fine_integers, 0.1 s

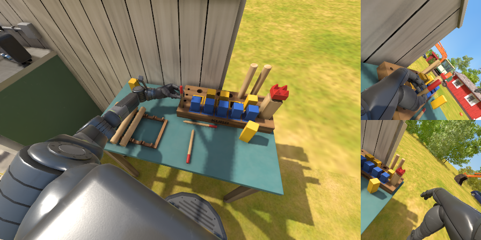R 418 -332 333, 17 5 -98, 95 25 18, 96, tips 15 -12 123, 23 106 124, 6 106 125, -10 40 67, -21 39 60. L 517 308 130, -11 -99 0, -99 11 -1, 9, tips 15 -35 124, 24 -58 125, 6 -58 125, -10 -43 56, -22 -42 51. Base. Head 31 50. Camera 89 39 602, 50 33 -80, 51 -86 -3
41787,-33168,33280,18510,23976,2153,9600,1507,-1229,12299,2323,10555,12428,611,10632,12533,-992,3958,6656,-2138,3876,5986,51714,30783,12951,11181,-12699,11360,870,1548,-3454,12363,2377,-5823,12508,639,-5826,12518,-976,-4256,5554,-2198,-4159,5072,0,0,0,5335,8760

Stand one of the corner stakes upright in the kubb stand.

41781,-33141,33287,18514,23980,2161,9600,1492,-1200,12307,2262,10564,12424,544,10633,12533,-1029,3992,6661,-2115,3885,5982,51726,30768,12889,11184,-12677,11335,0,1543,-4158,12162,2275,-5376,12359,622,-5481,12364,-994,-4212,5592,-2173,-4155,5042,9,4,-4,5331,8759
